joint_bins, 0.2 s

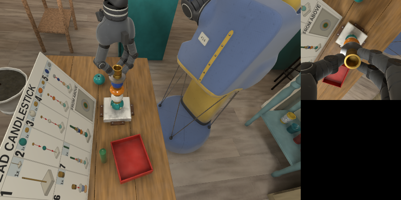R joints 150 11 -132 108 -45 48 -2, 668 13 260, 0 1 -100, -99 -11 0, 21, tips 0 -22 176, 15 22 177, -15 22 178. Torso joints 464. Camera 862 399 663, -44 -44 -79, -82 54 16

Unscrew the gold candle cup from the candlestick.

134 123 118 129 144 131 57 11 128 128 128 128 128 128 128 128 128 128
